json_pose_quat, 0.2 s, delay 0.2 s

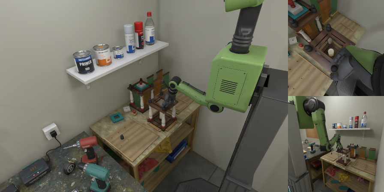R 452 -180 241, 25 53 -81, 5 -84 -54, 40, tips 15 20 124, 24 75 125, 7 74 125, -10 40 66. Base. Camera -13 730 1067, 47 -66 -58, -84 -55 -5
{"arm": {"position": [0.452, -0.180, 0.241], "rotation": [0.280, -0.952, 0.012, -0.127], "gripper": 0.040, "thumb": [0.015, 0.020, 0.124], "index": [0.024, 0.075, 0.125], "middle": [0.007, 0.074, 0.125], "ring": [-0.010, 0.040, 0.066]}, "base": [0.000, 0.000, 0.000]}

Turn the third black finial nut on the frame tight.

{"arm": {"position": [0.456, -0.179, 0.239], "rotation": [0.214, -0.929, -0.293, -0.077], "thumb": [0.016, 0.020, 0.124]}}
